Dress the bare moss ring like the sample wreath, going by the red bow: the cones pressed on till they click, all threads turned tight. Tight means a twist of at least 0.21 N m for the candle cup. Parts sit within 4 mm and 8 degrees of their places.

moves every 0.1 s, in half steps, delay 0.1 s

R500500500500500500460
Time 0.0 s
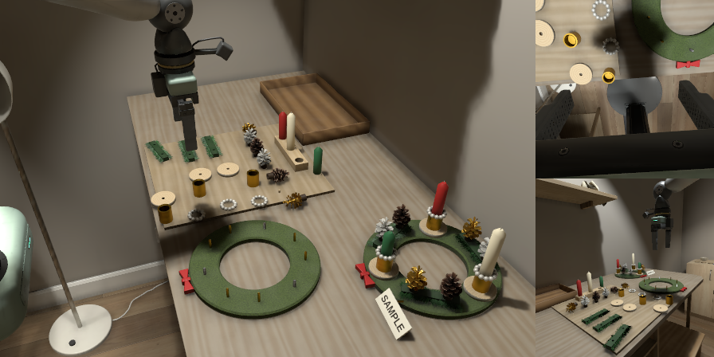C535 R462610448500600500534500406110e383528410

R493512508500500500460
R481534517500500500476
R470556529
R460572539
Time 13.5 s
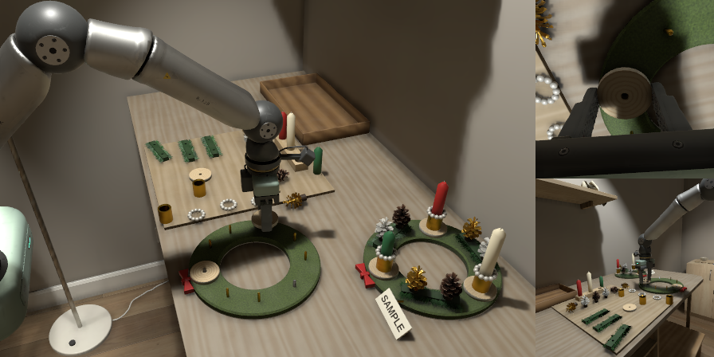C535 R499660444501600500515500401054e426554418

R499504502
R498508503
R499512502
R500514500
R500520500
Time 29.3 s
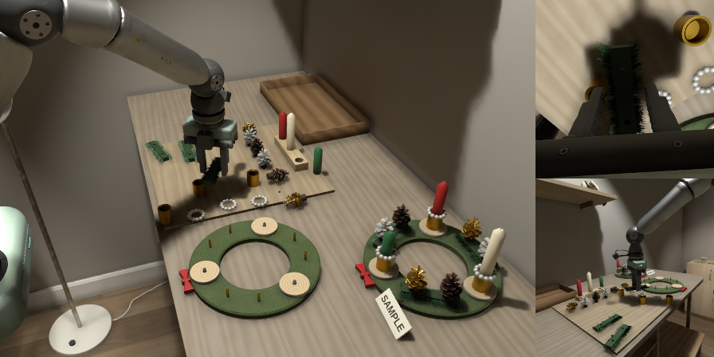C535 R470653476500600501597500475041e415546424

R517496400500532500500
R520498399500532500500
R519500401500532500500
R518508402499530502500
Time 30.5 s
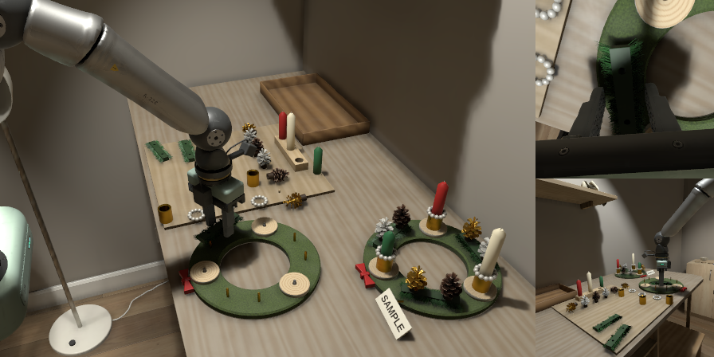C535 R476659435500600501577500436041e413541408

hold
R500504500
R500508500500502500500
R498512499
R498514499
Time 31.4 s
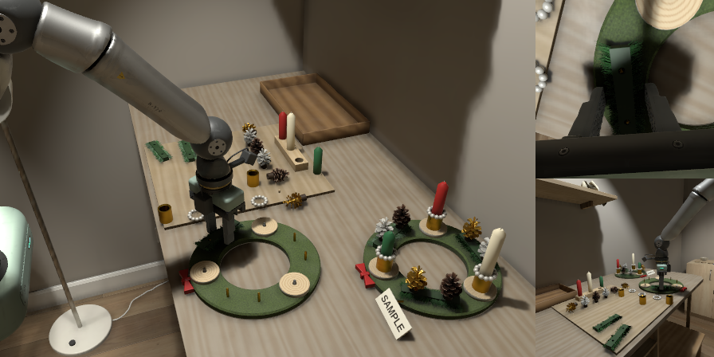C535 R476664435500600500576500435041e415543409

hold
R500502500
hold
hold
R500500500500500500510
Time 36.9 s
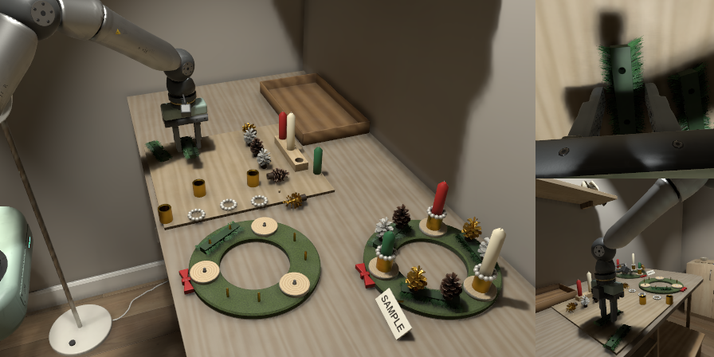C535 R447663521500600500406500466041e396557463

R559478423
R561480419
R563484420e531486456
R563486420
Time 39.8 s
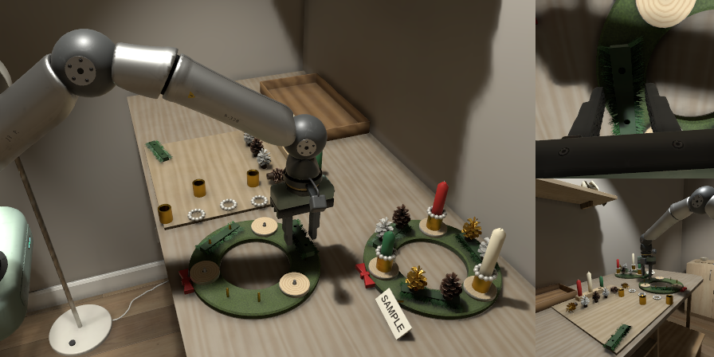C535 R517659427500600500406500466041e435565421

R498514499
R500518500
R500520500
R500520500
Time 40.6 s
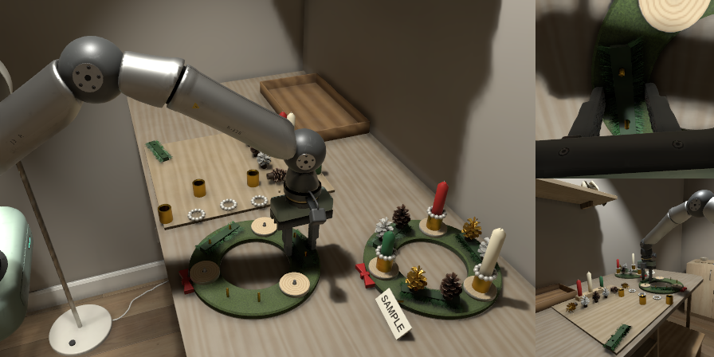C535 R517666427500600500406500465041e436567421

hold
R500500500500500500510
R500500500500500500509
hold
hold
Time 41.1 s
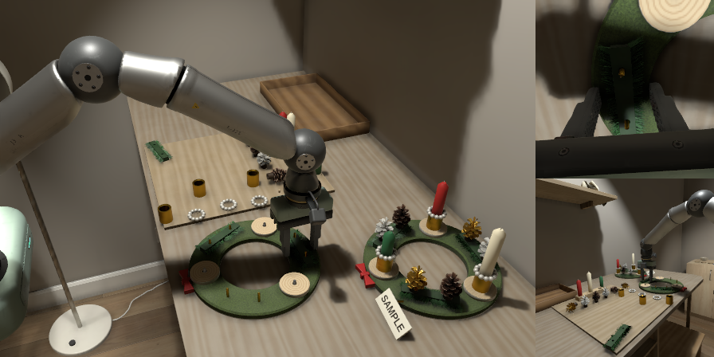C535 R517666427500600500406500465050e436567421

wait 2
R500488500
R499474502
R489468512
R474468527500498500504
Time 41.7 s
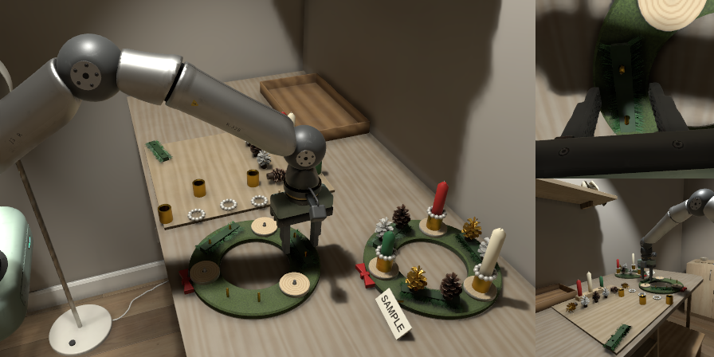C535 R517663427500600500406500465050e435566421

R453472547
R440478563500496500500
R431482571499494502500
R430486573499494502500
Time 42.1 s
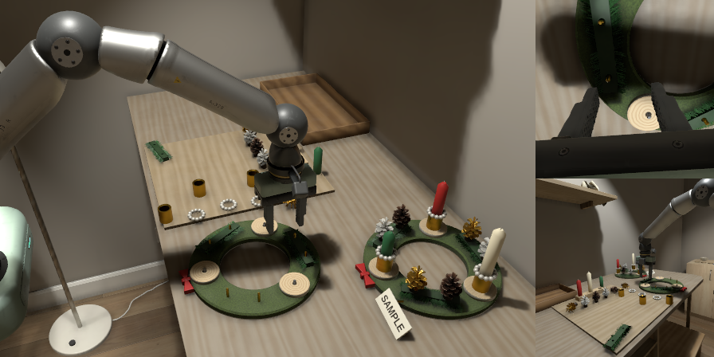C535 R508657437500600500407500464054e428558425

R429488575500494500500
R427490574
R428492572500496500500
R430494573500494500500
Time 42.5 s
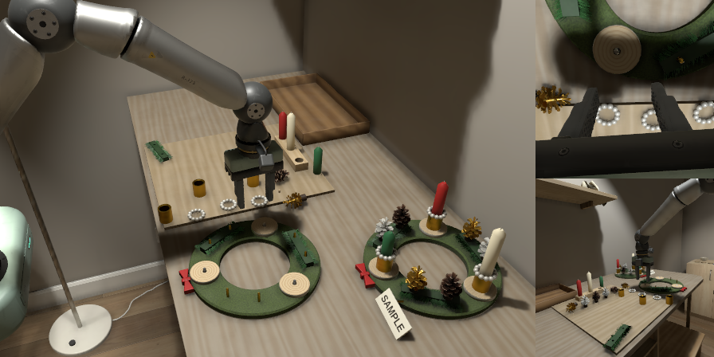C535 R492654454500600500408500460054e417550432

R430496573500494500500
R428496572500494500500
R427496574499494502500
R429496575499494502500e470490517
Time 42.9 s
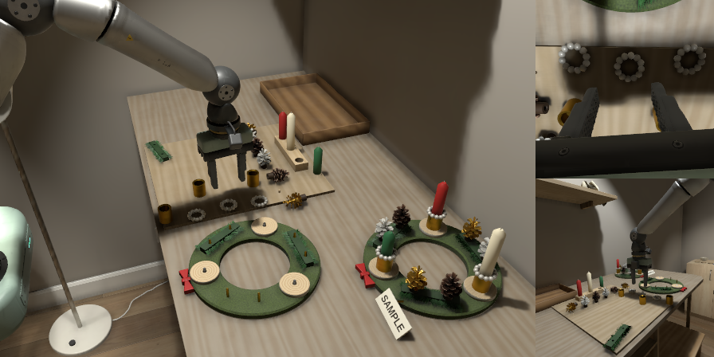C535 R476653470500600500410500456054e407546438

R429498575502496501500
R430500573502496501500
R427500574500494500500
R428502572500494500500
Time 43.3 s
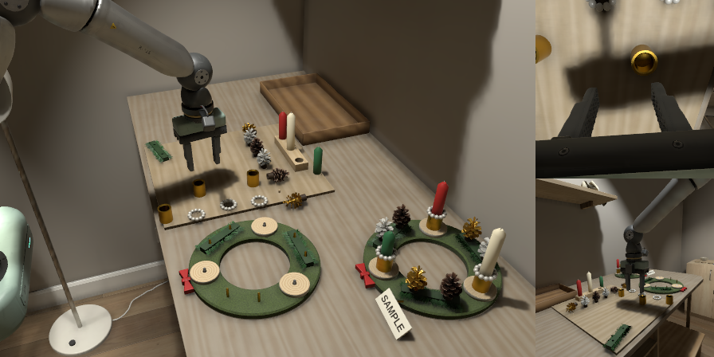C535 R460653487500600500412500453054e400544442

R428502572500494500500
R430504573500494500500
R429506575500496500500
R430508573500496500500
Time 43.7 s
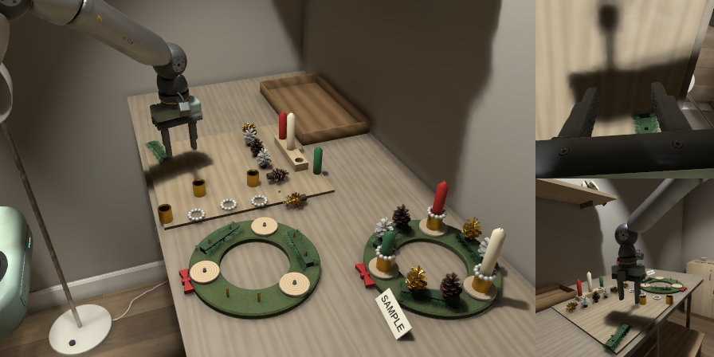C535 R444653503500600500414500449054e393544449

R431512571500494500500
R436516565
R452520549502496501500
R469522531
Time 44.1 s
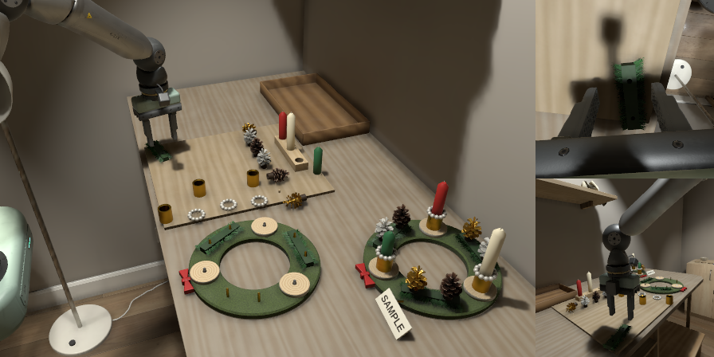C535 R429656519500600499416500446054e388547457

R486514513
R495504504500500500500
hold
hold
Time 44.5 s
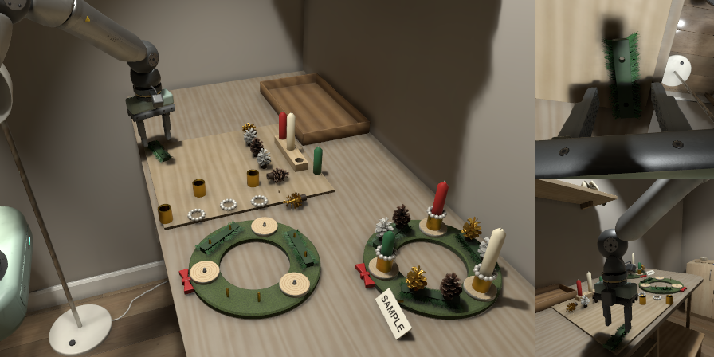C535 R425659523500600500417500445054e387549460

R503520499
R503538499
R502540501500502500500
R500530500
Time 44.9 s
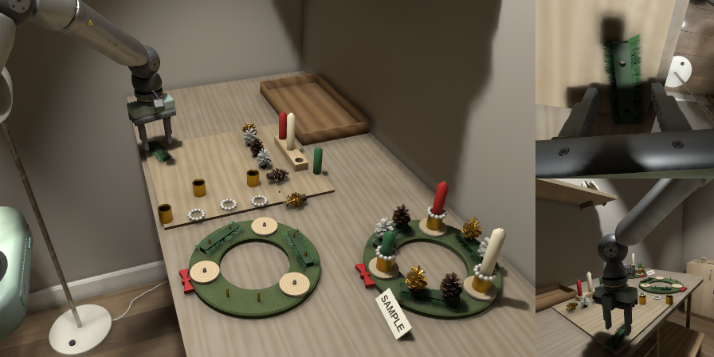C535 R426663523500600500417500445054e388551461

R500518500
R500506500
hold
R500498500500500500484
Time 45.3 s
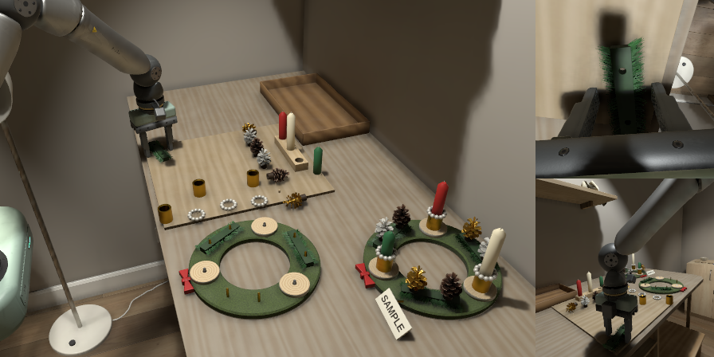C535 R426668523500600500416500445054e389553463

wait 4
R500500500500500500496
hold
hold
R500492500500500500505
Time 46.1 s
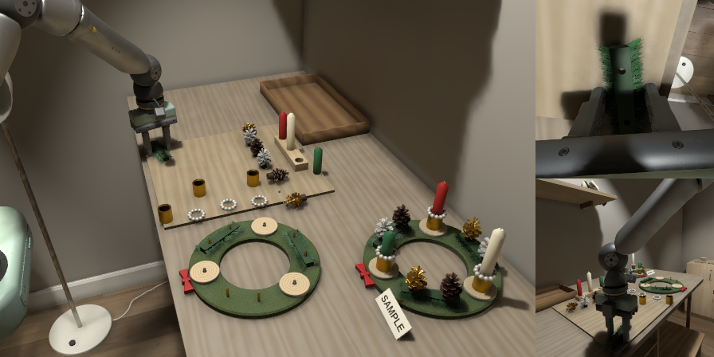C535 R426667523500600500416500445041e389553463

R501484498
R506474490500498500500
R511468476500494500500
R524464452500490500500
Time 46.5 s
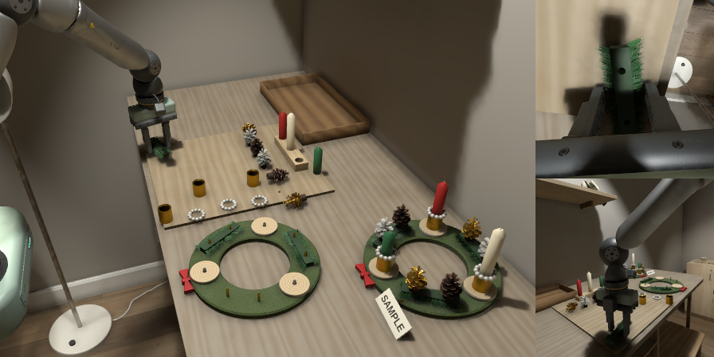C535 R426663522500600500417500444041e388551461

R537464429500488500500
R545470415500486500500
R547476412500484500500
R548482410497484501500
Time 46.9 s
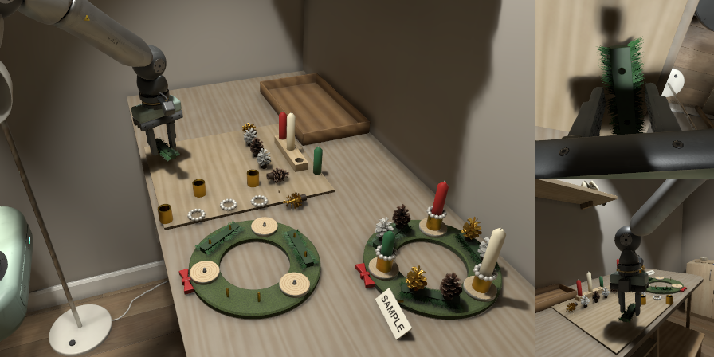C535 R435656506500600501423501436041e390543450

R549484408497484501500
R547488407500482500500
R547490407500482500500
R549492408498484499500
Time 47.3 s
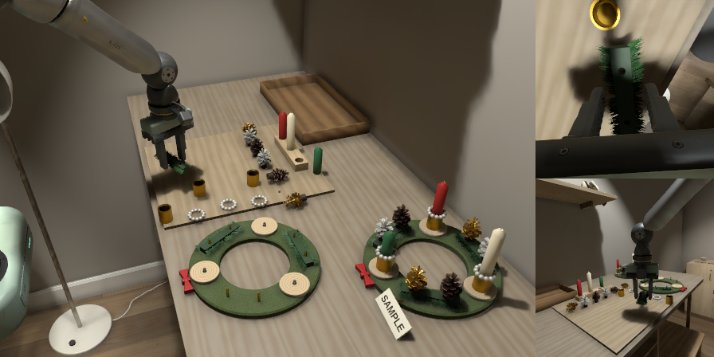C535 R445653485500600500432500426041e392538439

R548492410498484499500
R549494408500484500500
R549494408500484500500
R549496408499482502500
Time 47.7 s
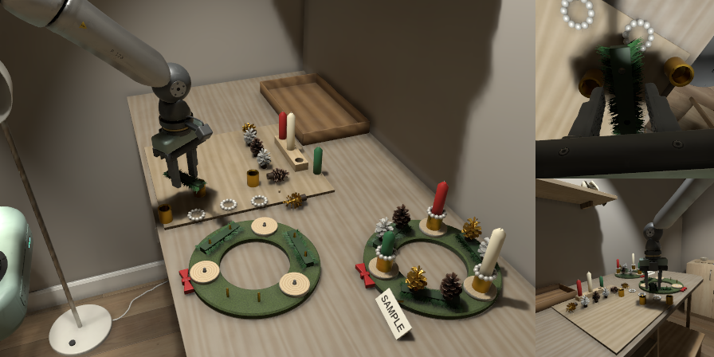C535 R456651464500600500442500419041e395535429

R547498407499482502500
R549498408500484500500
R549498408498484499500
R549500408498482499500
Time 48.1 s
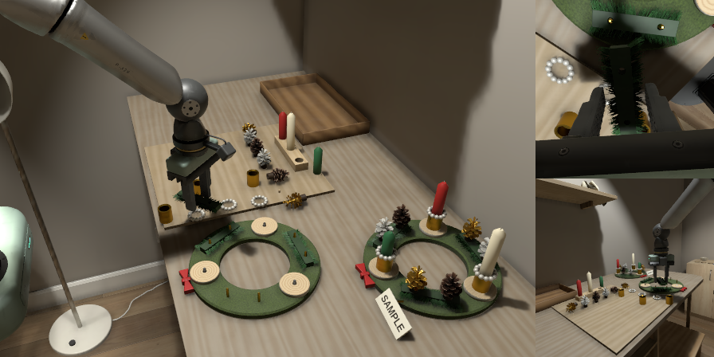C535 R466650444500600500453500412041e399535421

R549504408500482500500
R549504408500484500500
R548504410498484499500
R546506409498484499500
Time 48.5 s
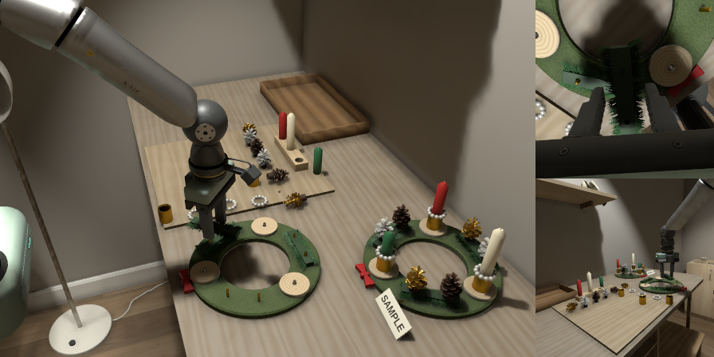C535 R477651423500600500465500406041e405537414

R549508408500484500500
R548512410500484500500
R543518419500484500500
R531520440501488498500
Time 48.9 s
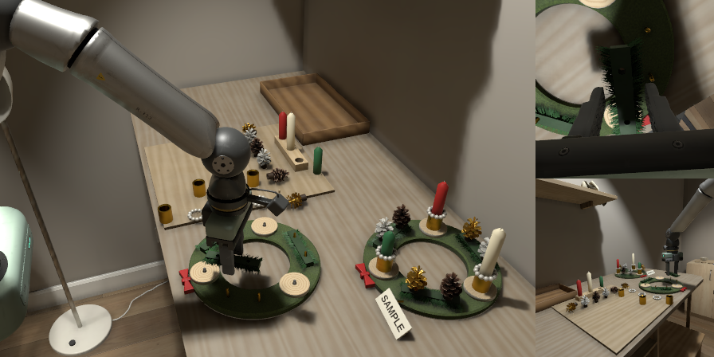C535 R487653403500600500478500403041e413541406

R520522461499494497500
R510520483498496499500
R503518495
R500510500
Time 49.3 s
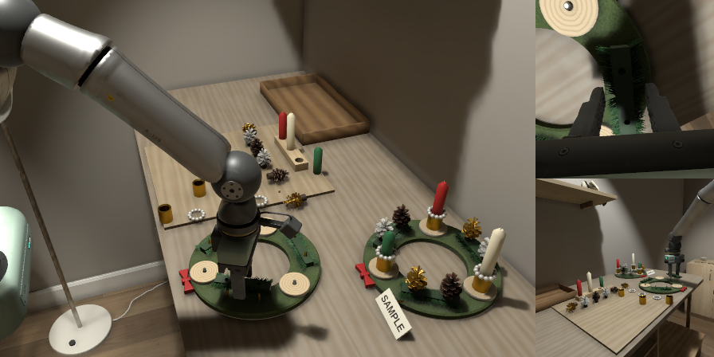C535 R491658395500600500483500401041e418545402

hold
hold
R499504502500502500500
R499506502
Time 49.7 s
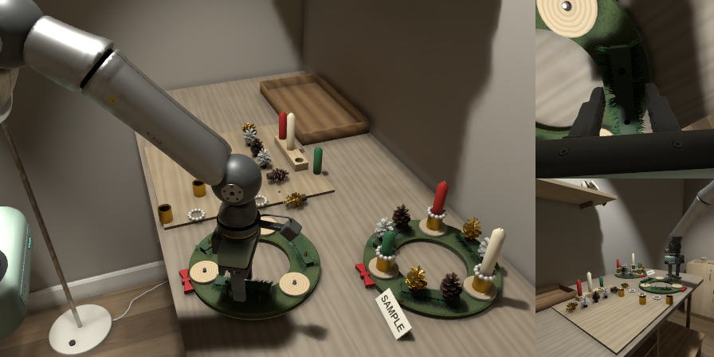C535 R491659395500600499483499402041e419545402

R499510502
R500514500
R500518500
R500520500
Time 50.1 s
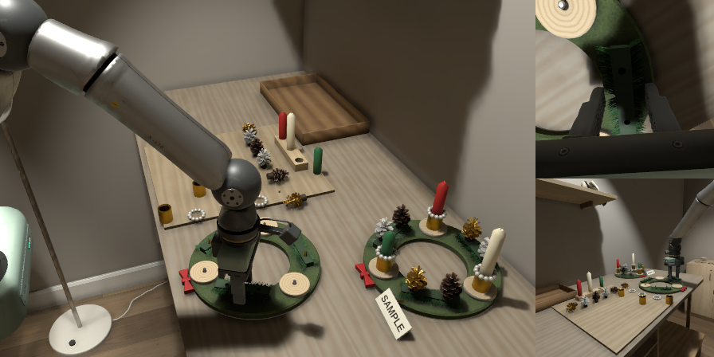C535 R490662396500600499482499402041e420546402

R500520500
R500518500
R500512500
hold
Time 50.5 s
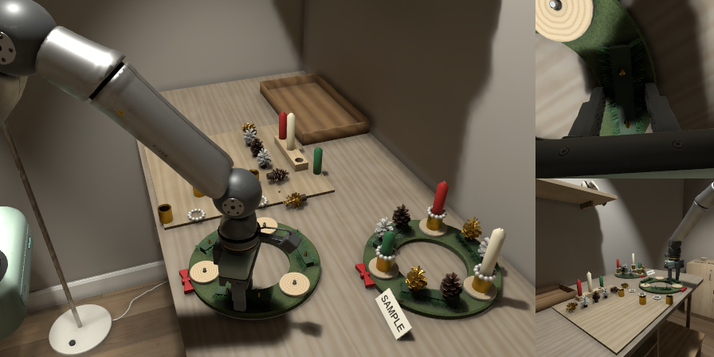C535 R491666396500600499482499402041e422548402

hold
R500500500500500500510
R500500500500500500509
hold
hold
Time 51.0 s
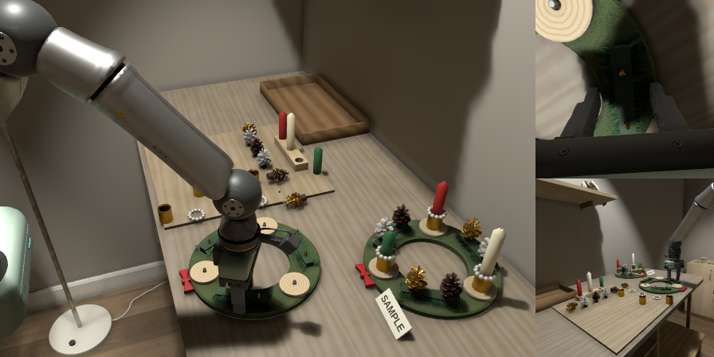C535 R490666396500600499482500402050e422548402

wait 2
R500486500
R496472503500498500492
R489464512500490500500
R479464525500478500500
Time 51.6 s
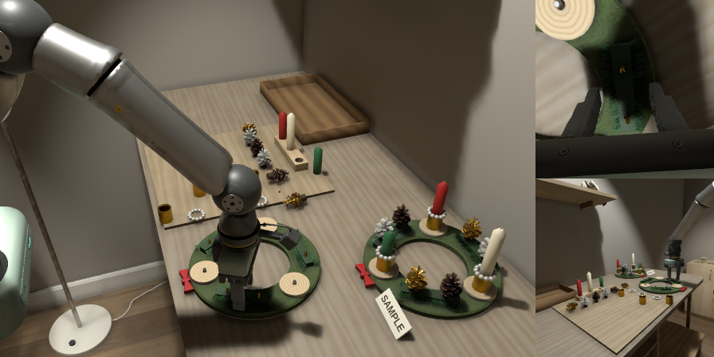C535 R490663396500600499483500402045e420547402

R462464548500458500500
R447468567500440500500
R438474575500432500500
R437480577501430503500
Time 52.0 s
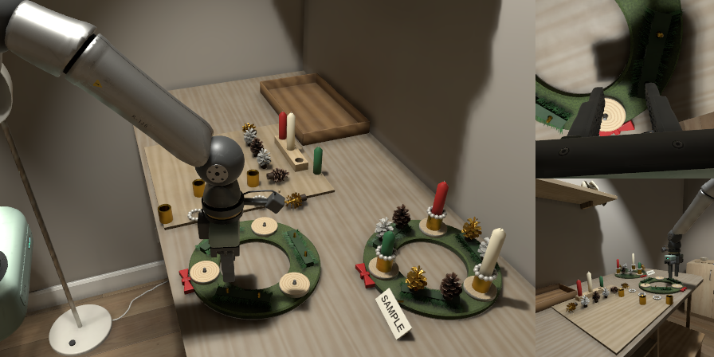C535 R482655406501600500513499401042e411540403

R437486577501430503500
R437490577500430500500
R434492578500430500500
R434494578500430500500
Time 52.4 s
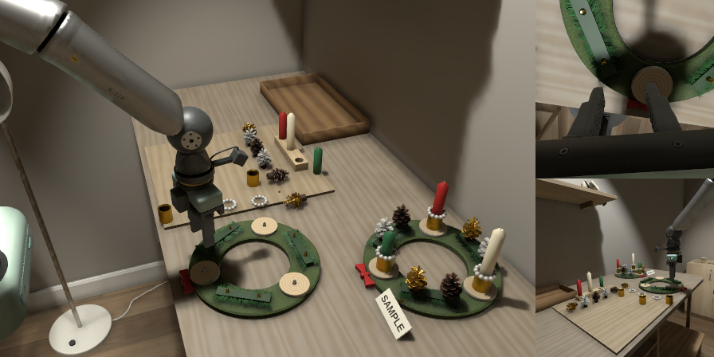C535 R468652423500600500563500422042e401534406

R437498577502430501500
R437500577501432503500
R438506575499432502500
R442514571500436500500
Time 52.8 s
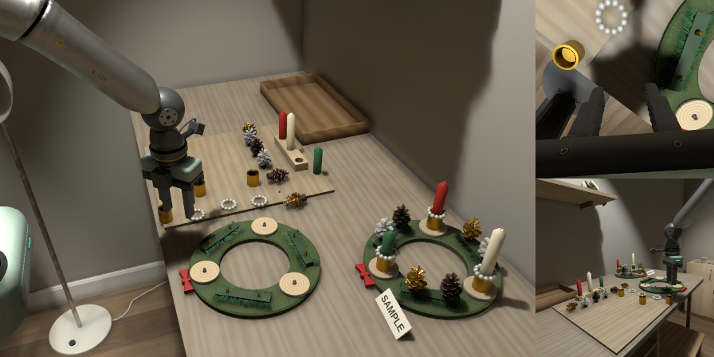C535 R454651441500600500594500466042e395531409

R457522552502454501500e510504508
R474524531502472501500
R489516512500488500500
hold
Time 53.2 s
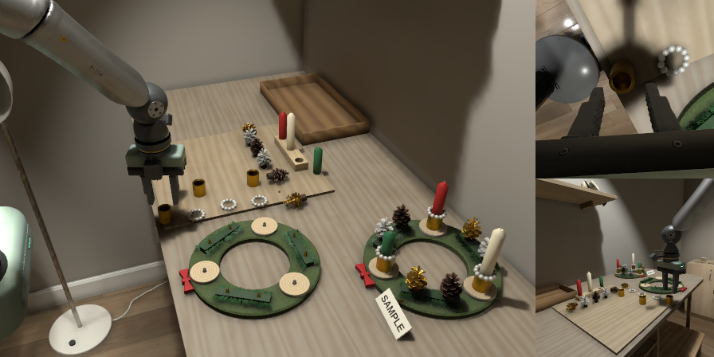C535 R444655452500600500600500502042e396532411

R500500500
hold
R500502500
R502512501
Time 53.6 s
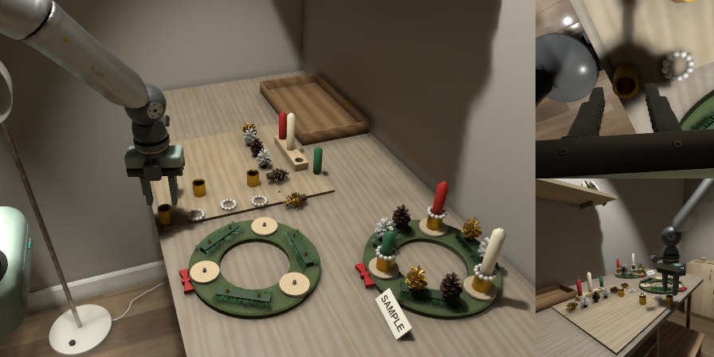C535 R444656453500600500600500504042e396532412

R502522501
R502530501
R500532500
R500530500
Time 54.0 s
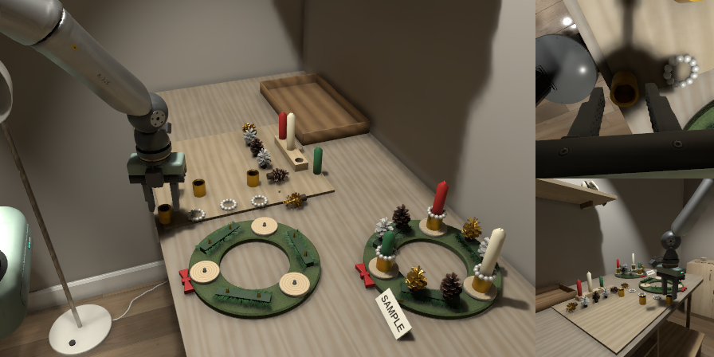C535 R444661453500600500600500504042e399534413

R500524500
hold
R500504500
hold
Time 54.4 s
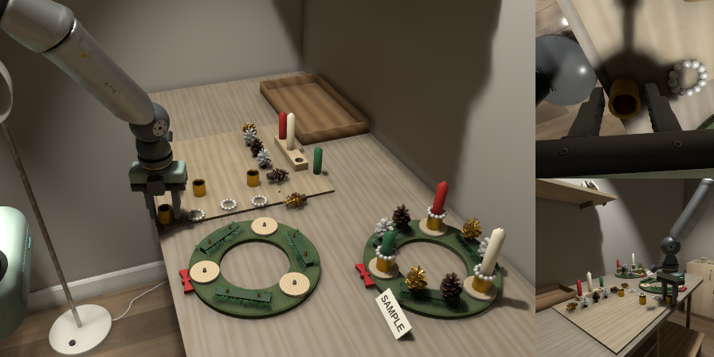C535 R444665453500600500600500503042e403536414

R500500500502500501479
hold
hold
hold
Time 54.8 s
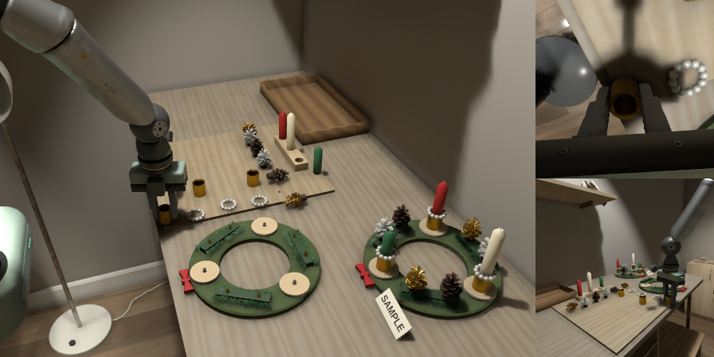C535 R444665453500600501600500503029e403536414

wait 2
R500492500
R503482499500498500500
R515472497500488500500
R531464494500474500500
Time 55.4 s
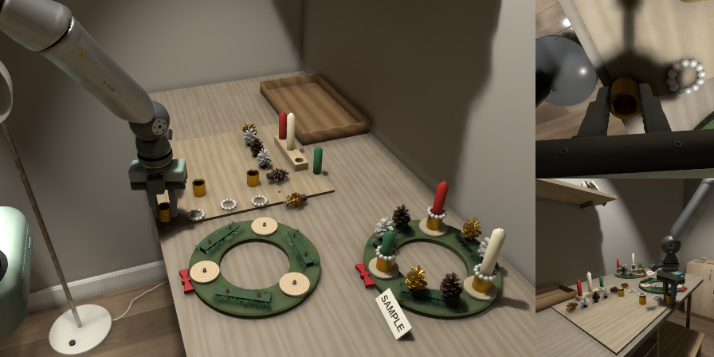C535 R444663453500600501600500504029e402535413

R555464492500452500500
R575466489500434500500
R585474488500428500500
R586480486500426500500
